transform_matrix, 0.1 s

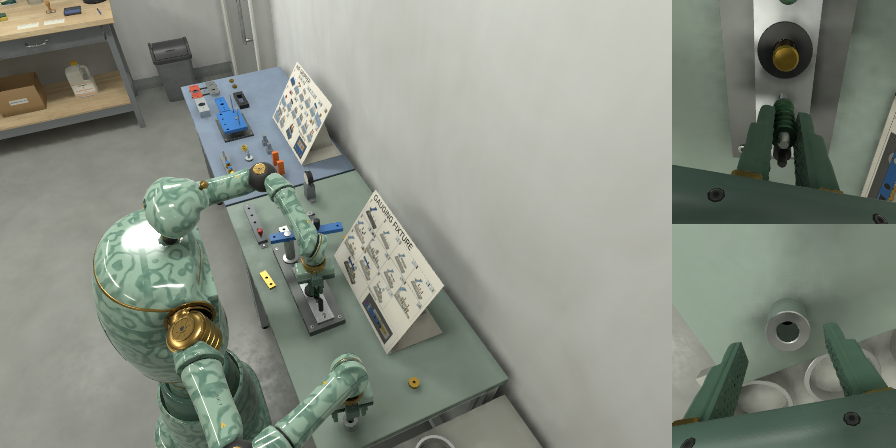R 381 -465 73, 0 -1 -100, 98 -18 1, 62. L 439 -85 96, 0 0 -100, 98 -18 0, 17. Base. Camera 182 -898 1252, 26 65 -71, 92 -39 -2
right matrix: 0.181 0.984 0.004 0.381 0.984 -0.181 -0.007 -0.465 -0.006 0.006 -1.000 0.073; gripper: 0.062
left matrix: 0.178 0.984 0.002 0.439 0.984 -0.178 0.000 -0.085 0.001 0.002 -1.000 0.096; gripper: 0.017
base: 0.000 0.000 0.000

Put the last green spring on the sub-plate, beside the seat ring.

right matrix: 0.181 0.983 0.004 0.381 0.983 -0.181 -0.007 -0.465 -0.006 0.006 -1.000 0.073
left matrix: 0.177 0.984 0.003 0.439 0.984 -0.177 -0.001 -0.085 0.000 0.003 -1.000 0.090; gripper: 0.001
